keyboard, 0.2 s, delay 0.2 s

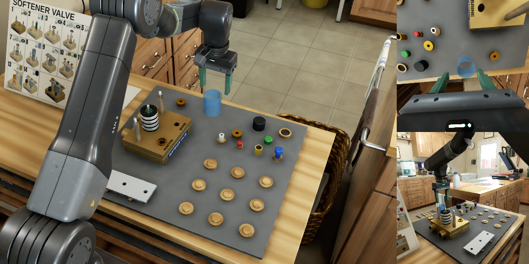R 44 737 926, 0 100 -1, -90 0 44, 68. Base. Camera 1677, 0 71 71, 100 1 0

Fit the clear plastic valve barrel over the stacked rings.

> a1 f3 w1
